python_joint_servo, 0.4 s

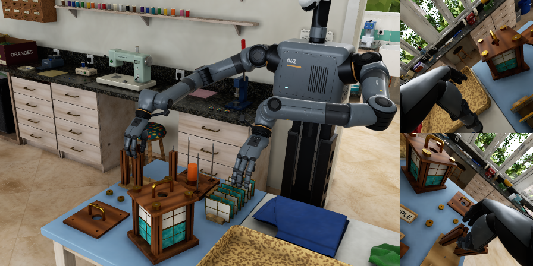R joints 7 65 -12 90 62 -49 6, 574 -507 176, -1 0 -100, 100 4 -1, 38, tips 17 19 123, 26 74 125, 6 74 124, -13 41 67. L joints 64 33 -59 86 -142 76 -117, 606 -20 237, 0 0 -100, -100 0 0, 96, tips 17 13 122, 29 -106 123, 6 -107 125, -18 -107 121. Torso joints 786. Base. Camera 1637 427 824, -79 -48 -37, -53 85 3
right.servo_j([0.115, 1.133, -0.206, 1.571, 1.074, -0.858, 0.110])
right.gripper.move(0.038)
right.move_thumb(0.017, 0.019, 0.123)
right.move_index(0.026, 0.074, 0.125)
right.move_middle(0.006, 0.074, 0.124)
right.move_ring(-0.013, 0.041, 0.067)
left.servo_j([1.117, 0.582, -1.037, 1.500, -2.471, 1.324, -2.041])
left.gripper.move(0.096)
left.move_thumb(0.017, 0.013, 0.122)
left.move_index(0.029, -0.106, 0.123)
left.move_middle(0.006, -0.107, 0.125)
left.move_ring(-0.018, -0.107, 0.121)
torso.move(0.786)
base.move(0.000, 0.000, 0.000)

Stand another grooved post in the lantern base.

right.servo_j([0.120, 1.110, -0.227, 1.546, 1.055, -0.836, 0.101])
right.gripper.move(0.026)
right.move_thumb(0.017, 0.026, 0.123)
right.move_index(0.026, 0.066, 0.125)
right.move_middle(0.006, 0.066, 0.124)
right.move_ring(-0.013, 0.041, 0.066)
